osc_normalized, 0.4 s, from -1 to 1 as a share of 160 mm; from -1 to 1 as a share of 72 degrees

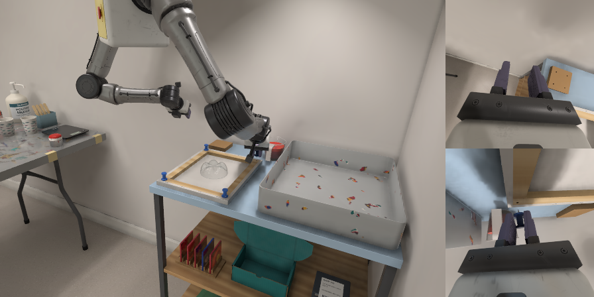R 435 -152 64, 34 44 -83, -80 60 0, 17. L 242 187 154, 53 58 -61, 74 -67 0, 36. Base. Camera -182 -1059 518, 42 83 -38, 90 -44 3

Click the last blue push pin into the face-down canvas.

[-0.001, 0.003, -0.072, 0.000, 0.000, 0.000, 0.99, 0.000, 0.000, 0.000, 0.000, 0.000, 0.000, 0.23, 0.000, 0.000, 0.000]
